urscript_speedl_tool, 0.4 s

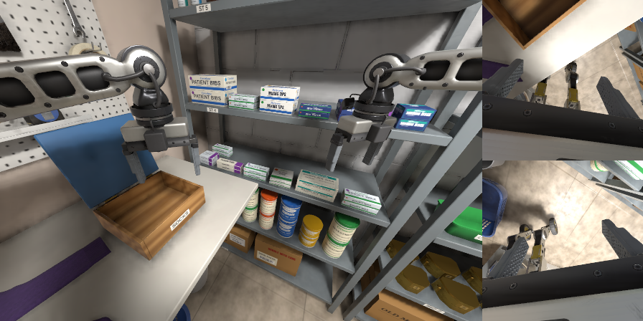R 285 221 358, 0 100 0, 97 0 26, 110. L -163 215 303, 0 100 0, 97 0 26, 110. Base. Head -15 31. Camera 473, 0 51 86, 100 0 0

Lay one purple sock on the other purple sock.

speedl(in_tool([0.000, 0.000, 0.000, 0.00, 0.00, 0.00]), a=5) # right
rq_move(0) # right
speedl(in_tool([0.000, 0.000, 0.000, 0.00, 0.00, 0.00]), a=5) # left
rq_move(0) # left
set_base([0.043, 0.000, 0.011])
set_head([0.00, 0.00])
